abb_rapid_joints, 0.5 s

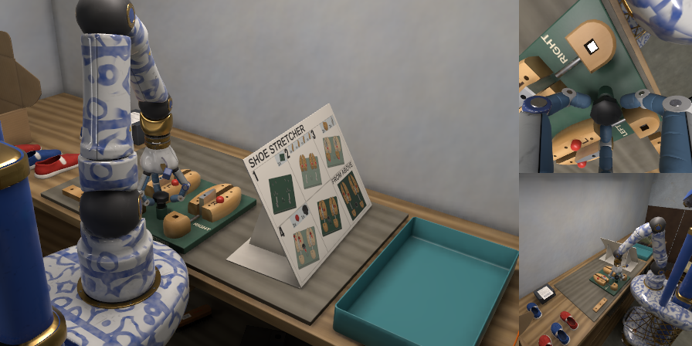R joints -39 9 -11 134 3 38 -91, 336 146 81, -1 0 -100, -43 90 0, 46, tips 0 -31 133, 27 16 132, -27 16 132. Torso joints 521. Base. Camera -516 -695 754, 75 49 -45, 56 -83 3
MoveAbsJ [-38.6,9.2,-11.4,133.8,3.1,37.6,-90.7], vmax, fine, tool0;
g_MoveTo 45.8;
Set_thumb [0.0,-30.7,132.5];
Set_index [26.7,15.7,132.2];
Set_middle [-26.6,16.0,132.1];
Set_torso [521.4];
Set_base [0.0,0.0,0.0];

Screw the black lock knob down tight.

MoveAbsJ [-29.9,8.9,-2.0,133.8,0.3,37.6,-148.5], vmax, fine, tool0;
Set_thumb [0.0,-30.6,132.6];
Set_index [26.5,16.1,132.1];
Set_middle [-25.8,15.9,132.0];
